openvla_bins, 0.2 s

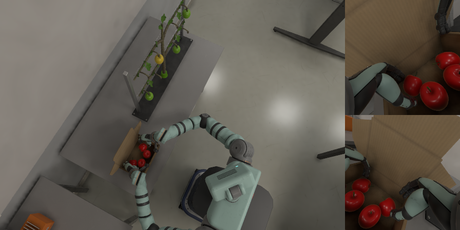R -171 177 1482, -16 54 83, -89 -43 11, 40, tips 13 12 105, 18 65 105, 3 64 105. L -247 314 1489, 9 12 99, 89 43 -13, 56, tips 13 -4 105, 18 -72 106, 3 -73 105. Base. Camera 1576, 1 -32 -95

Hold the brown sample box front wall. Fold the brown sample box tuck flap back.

134 108 97 98 104 131 104 128 127 128 128 128 128 128 128 128 133 125 111 128 128 128 144 128 125 128 128 133 128 128 133 128 128 128 128
